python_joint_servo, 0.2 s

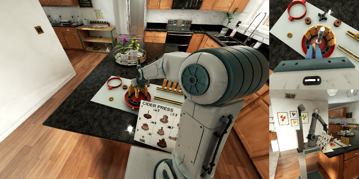R joints -21 13 7 116 1 20 -4, 534 249 230, 45 27 -85, 51 -86 0, 8. Torso joints 613. Base. Head 11 44. Camera 4 165 714, 71 14 -69, 19 -98 0
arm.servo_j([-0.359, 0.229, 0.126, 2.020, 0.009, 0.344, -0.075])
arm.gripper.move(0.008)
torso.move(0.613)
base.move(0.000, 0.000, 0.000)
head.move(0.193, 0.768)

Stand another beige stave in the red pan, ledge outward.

arm.servo_j([-0.641, 0.324, -0.061, 1.928, -0.195, 0.351, 0.323])
arm.gripper.move(0.000)
